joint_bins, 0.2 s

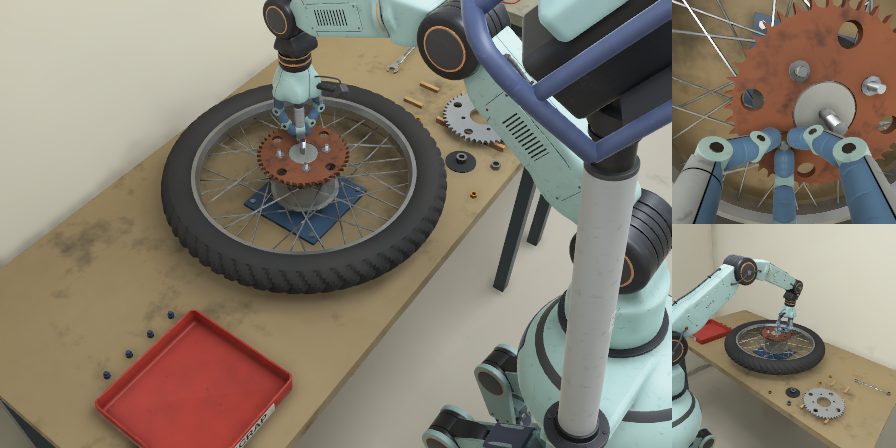R joints -1 39 64 3 71 -77, 586 24 144, -7 5 -100, 24 97 4, 8, tips 0 -12 146, 10 6 146, -10 6 146. Torso joints 194. Base. Camera -168 777 1083, 44 -49 -75, -76 -66 -1

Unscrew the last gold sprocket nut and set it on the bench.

128 128 128 128 128 44 0 128 128 128 128 128 128 128 128 128 128 128 128 128
